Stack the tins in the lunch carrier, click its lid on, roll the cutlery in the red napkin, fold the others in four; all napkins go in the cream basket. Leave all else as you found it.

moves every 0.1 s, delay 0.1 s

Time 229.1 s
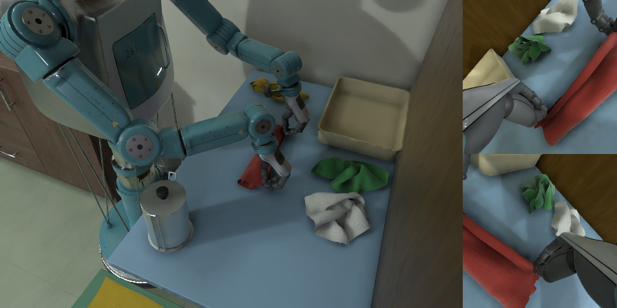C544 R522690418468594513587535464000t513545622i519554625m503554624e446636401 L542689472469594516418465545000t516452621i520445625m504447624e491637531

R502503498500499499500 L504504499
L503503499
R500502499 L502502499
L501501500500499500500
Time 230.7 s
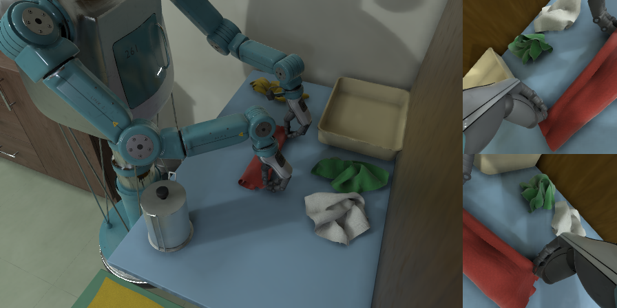C544 R523691418469594513587534465001t515541622i520557624m504558624e446636400 L544691472469594516417465544000t515457622i521443624m504443624e491637530

Rt500494501 Lt500506501
Rt500499500i500501500 Lt500501500
hold
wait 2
R501500500 L501499500
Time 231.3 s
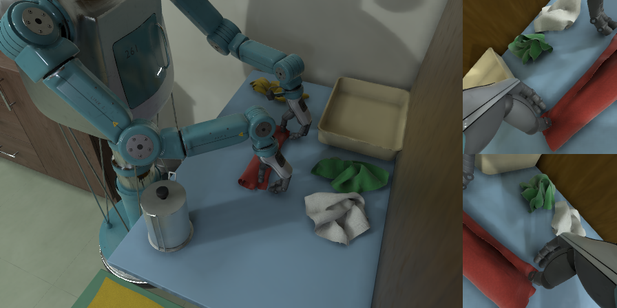C544 R523691418469594513587534465019t515530624i521564625m504564625e446636400 L544691472469594516417465544019t515470624i521436625m504436625e491637530

R503499499t500499500 L502498499499500499500t500501500
R504498498499500499500 L504498499
R505497497499500498500t500498500i500501500m500501500 L505497499499501498500t500502500i500498500m500499500
R506495497499500497500 L506494499498501497500
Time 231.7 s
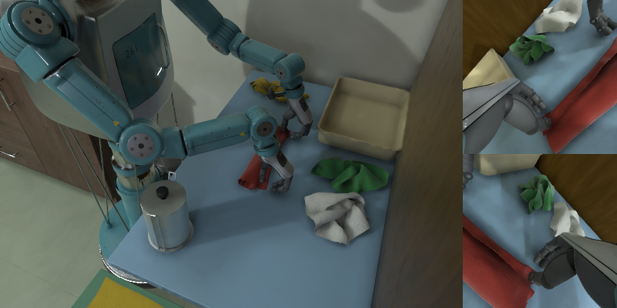C544 R524690417470594512588533464020t515529624i521564625m504564625e447636401 L545690472470594515417466544020t515471624i521436625m504436625e492637530

R506492497499501497500t500497500i500503500m500503500 L507491500498500496500t500503500i500497500m500497500
R503487498498501496500 L506488503498500495500
R500483499498500494500t500498500i500503500m500503500 L505484505497500494500t500502500i500498500m500497500
R497480501497500493500t500497500i500503500m500503500 L503480509497500494500t500503500i500497500m500497500
